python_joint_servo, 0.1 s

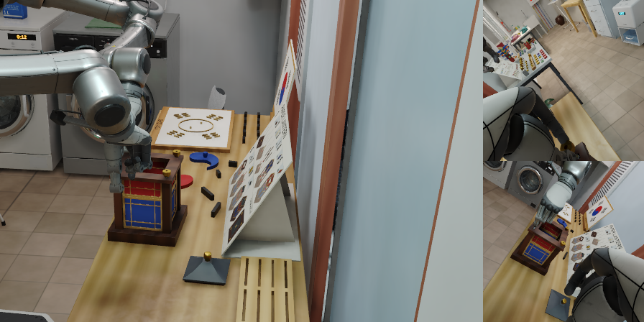R joints 49 81 -50 108 116 -60 -51, 562 -351 302, 0 0 -100, 17 98 0, 26, tips 15 21 122, 17 80 123, 7 47 80, -11 43 71. L joints 65 39 -81 123 61 -47 10, 463 -57 215, 0 0 -100, 0 100 0, 2, tips 17 -40 133, 17 -66 135, 7 -49 68, -12 -47 60. Torso joints 850. Base. Camera 848 -1397 842, -6 91 -41, 100 9 4
right.servo_j([0.856, 1.417, -0.880, 1.888, 2.022, -1.051, -0.888])
right.gripper.move(0.026)
right.move_thumb(0.015, 0.021, 0.122)
right.move_index(0.017, 0.080, 0.123)
right.move_middle(0.007, 0.047, 0.080)
right.move_ring(-0.011, 0.043, 0.071)
left.servo_j([1.126, 0.681, -1.420, 2.143, 1.067, -0.829, 0.170])
left.gripper.move(0.002)
left.move_thumb(0.017, -0.040, 0.133)
left.move_index(0.017, -0.066, 0.135)
left.move_middle(0.007, -0.049, 0.068)
left.move_ring(-0.012, -0.047, 0.060)
torso.move(0.850)
base.move(0.000, 0.000, 0.000)

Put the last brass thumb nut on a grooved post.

left.servo_j([1.124, 0.681, -1.421, 2.141, 1.067, -0.828, 0.169])
left.gripper.move(0.000)
left.move_thumb(0.020, -0.076, 0.115)
left.move_index(0.025, -0.027, 0.113)
left.move_middle(0.007, -0.048, 0.068)
